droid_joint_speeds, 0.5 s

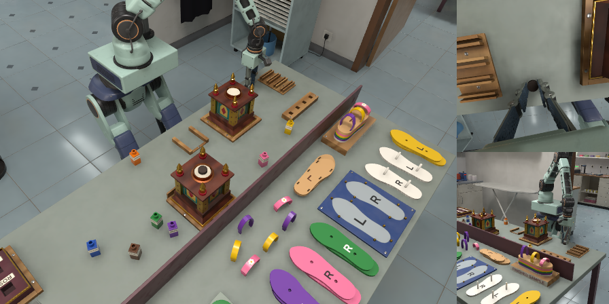R joints -56 43 -2 106 3 31 44, 312 389 806, 0 0 -100, 13 -99 0, 26. Torso joints 354. Base. Camera 1031 -617 1746, -41 52 -75, 73 68 6

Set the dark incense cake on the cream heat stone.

[0.00, -0.35, -0.02, 0.03, -0.02, 0.32, 0.00, 0.84, 0.000, 0.000, 0.000, 0.000]
